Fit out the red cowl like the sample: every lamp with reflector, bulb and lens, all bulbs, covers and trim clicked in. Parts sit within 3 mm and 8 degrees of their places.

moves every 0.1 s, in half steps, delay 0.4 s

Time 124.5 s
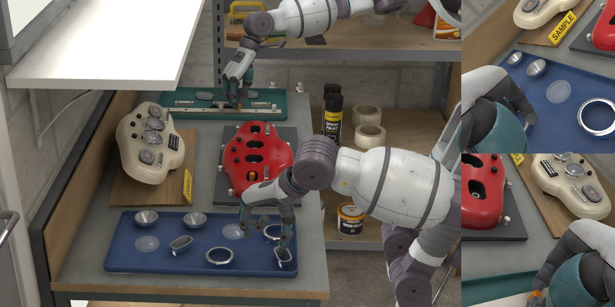C528 R503717740500600500431500428000t521543653i524572655m508554588e625647794 L514711551500600500588500452041t522484653i521400655m508446593e645674514

R500486502m500500496
R500492500
Rm500501498
hold
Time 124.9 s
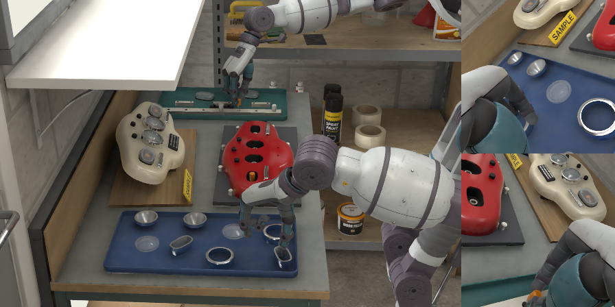C528 R503712740499600501431500428000t521544653i524572655m508554583e625645795 L514711551500600500588500452041t522484653i521400655m508446593e645674514

hold
R503492484500494500500
R506484466500486500500
R512474443500476500500
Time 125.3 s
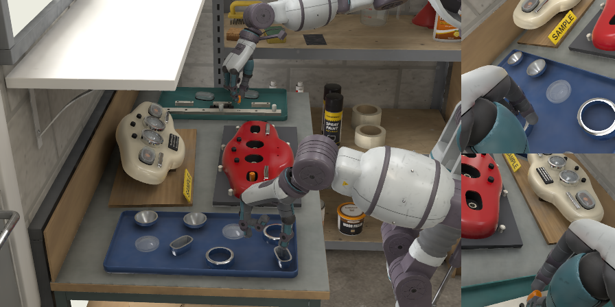C528 R503711740500600501431500428000t521544653i524572655m509555579e625644796 L514711551500600500588500452041t522484653i521400655m508446593e645674514

R517470425500468498500
R520468411500464498500
R520476407498462498500
R520486405498462500500
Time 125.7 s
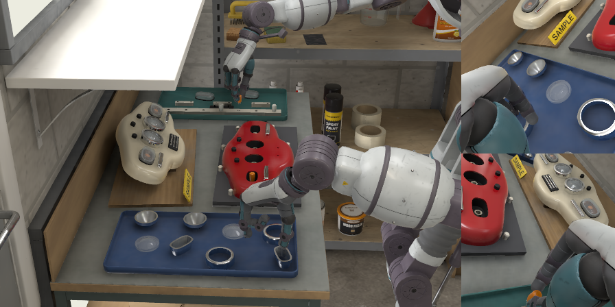C528 R504708735499600501436500423000t521544653i524572655m509555579e624644795 L514711551500600500588500452041t522484653i521400655m508446593e645674514

R520494405498462500500t503512496m500501499
R522502405500462498500
R520510407500464498500
R517516419498468498500
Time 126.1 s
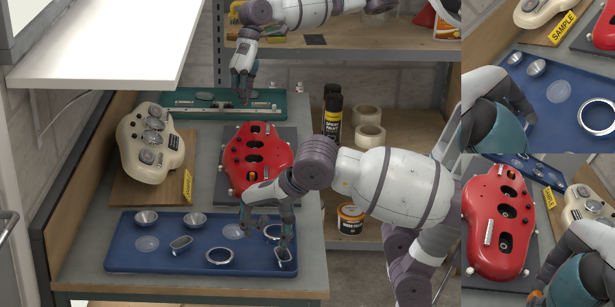C528 R508703717500600500458500409000t521544653i524572655m509555579e617647793 L514711551500600500588500452041t522484653i521400655m508446593e645674514

R514520437498472500500
R510524463500484500500
R505528484500494500500
R500520496
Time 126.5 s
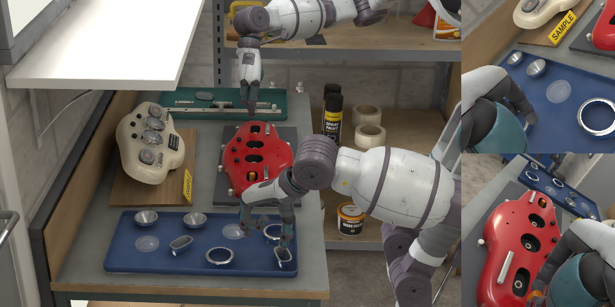C528 R512704696500600501486500401000t521543653i524572655m509556578e605656784 L514711551500600500588499452041t522484653i521400655m508446593e645674514

hold
hold
hold
R502506500
